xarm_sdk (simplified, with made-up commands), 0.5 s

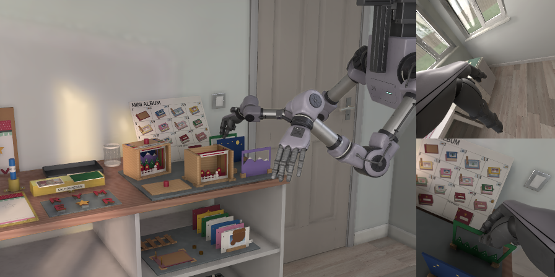R 562 -668 132, 35 2 -94, 34 -93 10, 0, tips 15 37 125, 21 52 126, 5 52 125, -11 40 66, -27 38 59. L 574 420 291, 15 3 -99, -52 -85 -10, 96, tips 15 12 123, 26 -105 124, 5 -106 125, -16 -106 122, -40 -102 103. Base. Camera 983 1776 747, -14 -96 -25, -99 14 0
right.set_servo_cartesian([561.9, -667.7, 132.1, 173.6, -19.2, 22.4])
right.set_gripper_position(0)
right.move_thumb(14.7, 37.1, 124.8)
right.move_index(20.9, 52.4, 125.6)
right.move_middle(5.0, 51.6, 125.4)
right.move_ring(-11.3, 40.2, 65.8)
right.move_little(-27.1, 37.7, 59.3)
left.set_servo_cartesian([574.4, 420.5, 291.0, -174.0, -6.1, -32.2])
left.set_gripper_position(850)
left.move_thumb(15.0, 12.0, 123.1)
left.move_index(25.9, -105.4, 124.4)
left.move_middle(5.0, -106.2, 125.3)
left.move_ring(-16.1, -106.4, 121.7)
left.move_little(-39.7, -102.0, 103.2)
base.move(0.0, 0.0, 0.0)

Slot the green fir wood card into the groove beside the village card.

right.set_servo_cartesian([561.8, -667.8, 198.8, 173.6, -19.2, 22.3])
right.move_thumb(15.7, 47.7, 120.8)
right.move_index(20.9, 46.0, 123.0)
right.move_middle(5.0, 45.1, 122.2)
right.move_ring(-11.4, 40.3, 61.0)
right.move_little(-27.1, 37.7, 56.3)
left.set_servo_cartesian([574.3, 420.5, 291.0, -174.0, -6.1, -32.2])
base.move(0.1, -0.1, 0.0)
